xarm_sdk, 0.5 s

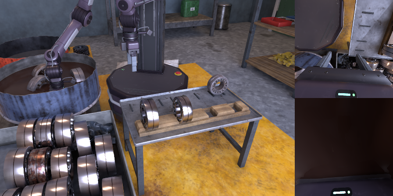R 321 -422 204, -1 0 -100, 89 45 -1, 24. L 315 -6 474, 0 0 -100, 88 48 0, 80. Base. Camera 1224 265 872, -83 -18 -52, -21 98 -1
right.set_servo_cartesian([320.9, -421.9, 203.9, -179.7, -0.1, 116.6])
right.set_gripper_position(186)
left.set_servo_cartesian([315.0, -6.2, 474.4, -179.9, 0.1, 118.5])
left.set_gripper_position(615)
base.move(0.0, 0.0, 0.0)

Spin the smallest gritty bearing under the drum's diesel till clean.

right.set_servo_cartesian([316.1, -420.8, 194.7, -180.2, 0.0, 180.3])
right.set_gripper_position(461)
left.set_servo_cartesian([315.3, -6.5, 473.8, -180.0, 0.0, 118.5])
base.move(0.0, 0.1, 0.0)
